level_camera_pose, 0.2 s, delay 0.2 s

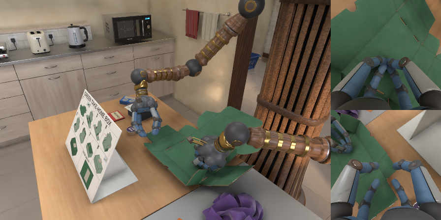R -85 608 839, 18 77 -61, -61 57 54, 60, tips 0 -40 179, 39 0 179, 0 40 179, -40 0 179. L 142 668 702, -32 84 43, -50 -54 68, 1, tips 0 13 179, 13 4 179, 1 -7 176, -12 3 178. Base. Camera 1487, -1 50 87, 100 1 0
R479652460518577439439557554060t500500500i500500500m500500500r500500500 L536667426468584543450446568001t500500500i500500500m500500500r500500500 B500500500

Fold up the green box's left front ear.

R477661452520576439440559554060m500501499r500501500 L535670426468585542449447568000t500495497i495495498m499499501r504493499
